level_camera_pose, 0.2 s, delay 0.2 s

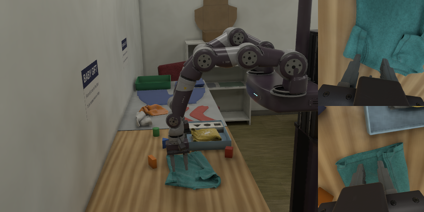R 83 670 1502, 13 99 3, 99 -13 3, 28. L 55 665 1258, 7 100 -1, 100 -7 2, 44. Base. Camera 734, -2 29 96, 100 5 0
R521668625513599503599487503028 L514666564507600499600493502044 B500500500

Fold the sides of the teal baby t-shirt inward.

R513659624499600500600501502032 L510659564500600500600500501050
